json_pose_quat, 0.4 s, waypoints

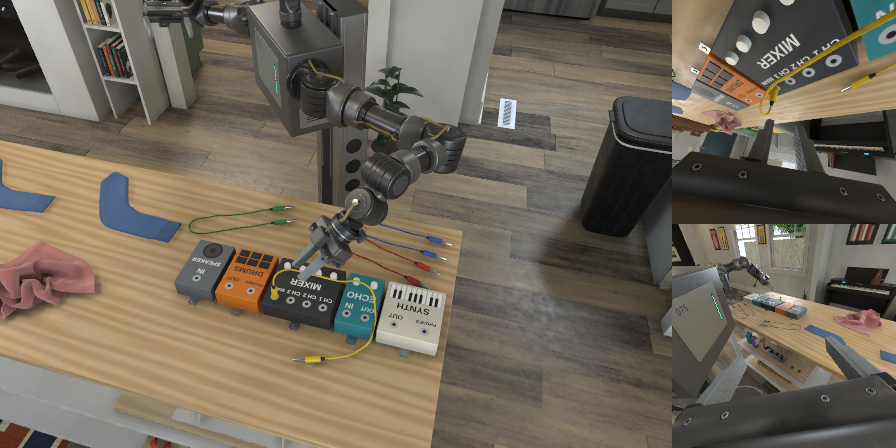R 369 -223 317, 3 95 -30, 98 4 20, 110. L 304 699 153, 73 -4 -68, 5 100 -1, 28. Base. Camera 541 1407 1058, -29 -64 -71, -91 41 0
{"right": {"position": [0.369, -0.223, 0.317], "rotation": [0.365, -0.514, -0.620, -0.467], "gripper": 0.110}, "left": {"position": [0.304, 0.699, 0.153], "rotation": [0.399, 0.020, 0.917, -0.014], "gripper": 0.028}, "base": [0.000, 0.000, 0.000]}

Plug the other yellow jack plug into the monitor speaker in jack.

{"left": {"position": [0.300, 0.789, 0.173], "rotation": [0.347, 0.089, 0.933, -0.028]}, "base": [0.000, 0.000, -0.001]}
